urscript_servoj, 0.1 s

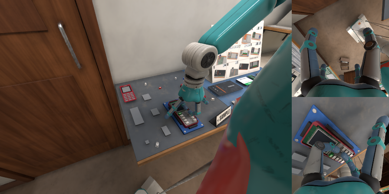R joints 37 78 -89 125 57 -57 -92, 208 -368 832, -14 1 -99, -90 40 13, 9, tips 0 -11 111, 94 0 111, 0 11 111, -96 0 109. L joints 85 54 -58 99 -81 104 -25, 452 199 1199, 0 0 -100, 0 -100 0, 126, tips 0 73 123, 73 0 123, 0 -73 123, -73 0 123. Torso joints 564. Base. Head -45 43. Camera 135 -59 1163, 52 -52 -68, -71 -71 0
servoj([0.6532, 1.3677, -1.5457, 2.1830, 0.9960, -0.9885, -1.6023]) # right
rq_move(237) # right
set_thumb([0.000, -0.011, 0.111]) # right
set_index([0.094, 0.000, 0.111]) # right
set_middle([0.000, 0.011, 0.111]) # right
set_ring([-0.096, 0.000, 0.109]) # right
servoj([1.4817, 0.9421, -1.0124, 1.7343, -1.4169, 1.8104, -0.4427]) # left
rq_move(0) # left
set_thumb([0.000, 0.073, 0.123]) # left
set_index([0.073, 0.000, 0.123]) # left
set_middle([0.000, -0.073, 0.123]) # left
set_ring([-0.073, 0.000, 0.123]) # left
set_torso([0.564])
set_base([0.000, 0.000, 0.0000])
set_head([-0.7844, 0.7510])

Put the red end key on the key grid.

servoj([0.7169, 1.3793, -1.5396, 2.1270, 1.0827, -0.9710, -1.6997]) # right
rq_move(234) # right
set_thumb([0.000, -0.013, 0.111]) # right
set_index([0.096, 0.000, 0.108]) # right
set_middle([0.000, 0.013, 0.111]) # right
servoj([1.4834, 0.9413, -1.0122, 1.7317, -1.4161, 1.8118, -0.4438]) # left
set_torso([0.563])
set_base([0.000, 0.000, -0.0001])
